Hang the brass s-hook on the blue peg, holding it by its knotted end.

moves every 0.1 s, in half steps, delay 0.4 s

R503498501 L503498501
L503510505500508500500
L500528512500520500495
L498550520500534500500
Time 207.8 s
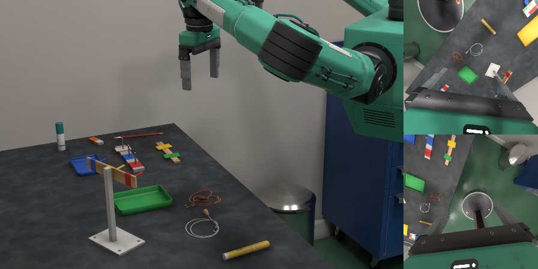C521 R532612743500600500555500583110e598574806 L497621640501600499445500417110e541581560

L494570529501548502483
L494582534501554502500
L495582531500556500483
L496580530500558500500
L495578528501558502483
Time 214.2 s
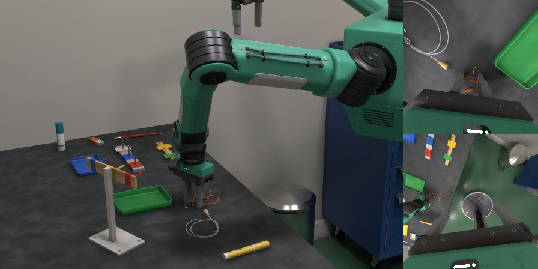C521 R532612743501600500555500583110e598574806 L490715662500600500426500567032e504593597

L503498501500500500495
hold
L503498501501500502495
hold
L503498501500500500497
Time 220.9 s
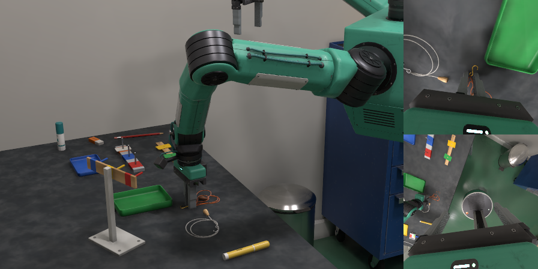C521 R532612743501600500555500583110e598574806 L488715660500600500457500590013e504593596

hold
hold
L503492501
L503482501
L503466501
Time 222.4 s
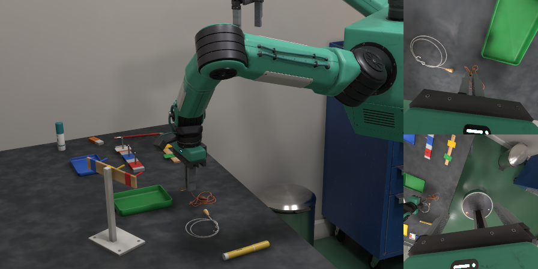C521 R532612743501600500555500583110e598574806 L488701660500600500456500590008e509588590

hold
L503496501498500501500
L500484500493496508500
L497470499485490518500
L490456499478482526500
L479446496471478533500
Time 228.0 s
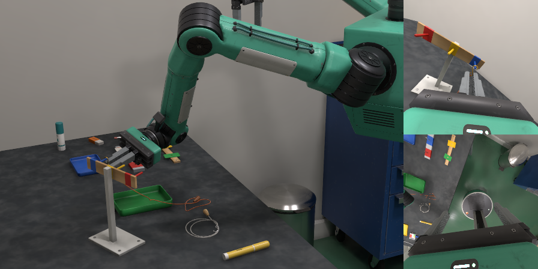C521 R532612743501600500555500583110e598574806 L437672633430519431429466562008e499584623

Le496512493
hold
L503498501
hold
hold
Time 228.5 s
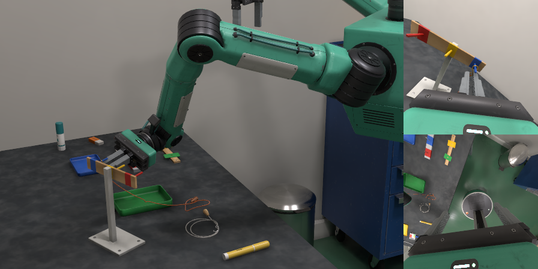C521 R532612743501600500555500583110e598574806 L435673630430519431429466562008e499587618

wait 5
L501498502
hold
L503498501500500500516
hold
hold
hold
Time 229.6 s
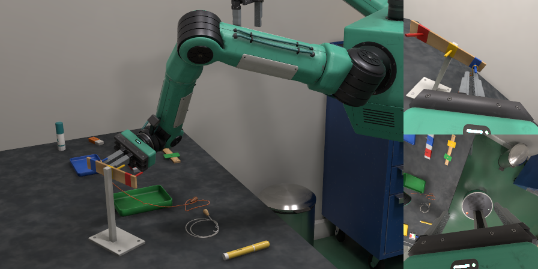C521 R532612743501600500555500583110e598574806 L434673630430519431429465562008e498587617

hold
hold
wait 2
L504498502498500501504
L507498505
L513498511500500500508
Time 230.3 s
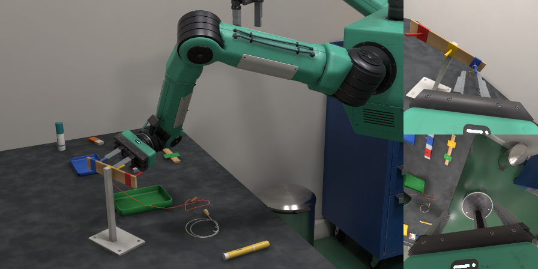C521 R532612743501600500555500583110e598574806 L434673630430519431429466562024e498587617

L525498523
L536498535500500500510
L545494541
L547490545500500500504
L541490539
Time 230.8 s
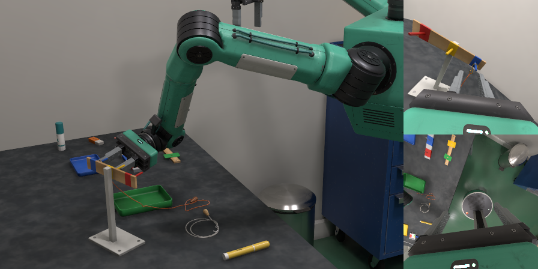C521 R532612743501600500555500583110e598574806 L436673632430519431429466562036e498587618

L530490529
L517492513
L506496503
hold
hold
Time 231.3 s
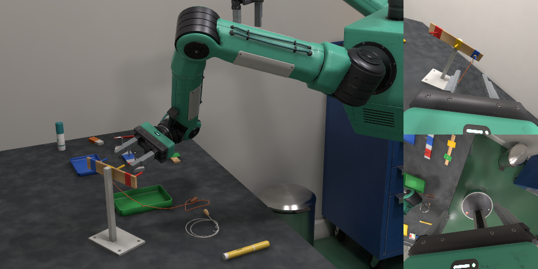C521 R532612744501600500555500583110e598574806 L446672642430519431430466562050e497586625

hold
hold
hold
hold
hold
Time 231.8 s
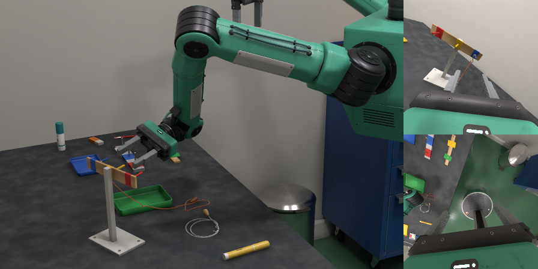C521 R532612743501600500555500583110e598574806 L448672643430519431429466562050e497586626

hold
hold
hold
hold
hold
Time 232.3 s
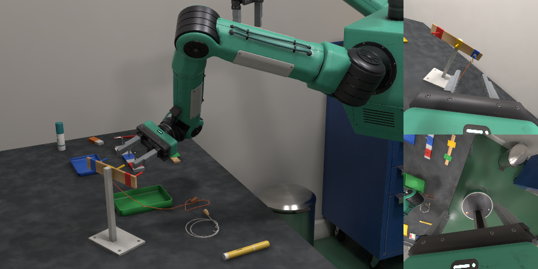C521 R532612743501600500555500583110e598574806 L448672644430519431429466562050e497586626

hold
hold
hold
hold
hold
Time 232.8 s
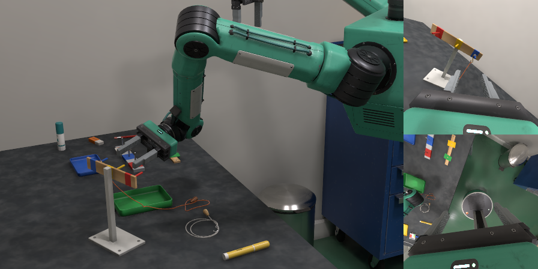C521 R532612743501600500555500583110e598574806 L448672644430519431429466562050e497586626

done
